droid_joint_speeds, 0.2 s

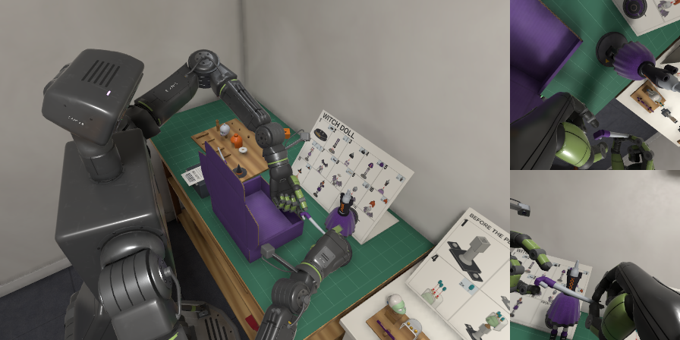R joints 12 48 -27 125 13 -25 59, 492 -129 243, 53 58 -62, 73 6 68, 0, tips 18 37 106, 19 53 108, 7 45 63, -10 43 56, -22 42 51. L joints 108 33 -117 108 117 -31 152, 452 -41 269, 8 -97 -21, -2 -21 98, 14, tips 15 -26 124, 15 -67 126, 7 -43 75, -10 -40 67, -21 -39 60. Torso joints 459. Base. Camera 142 -552 954, 24 70 -68, 94 -33 -1

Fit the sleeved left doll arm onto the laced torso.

[0.00, 0.00, 0.00, 0.00, 0.00, 0.00, 0.00, 0.99, 0.000, 0.000, 0.000, 0.000, 0.000, 0.000, 0.000, 0.000, 0.000, 0.000, 0.000, 0.000, 0.000, 0.000, 0.000, -0.03, -0.09, 0.01, -0.07, -0.01, -0.01, -0.02, 0.92, 0.001, -0.023, 0.000, 0.000, 0.030, 0.000, 0.000, 0.000, 0.000, 0.000, 0.000, 0.000, 0.000, 0.000, 0.000, 0.000, 0.000, 0.000, 0.00]
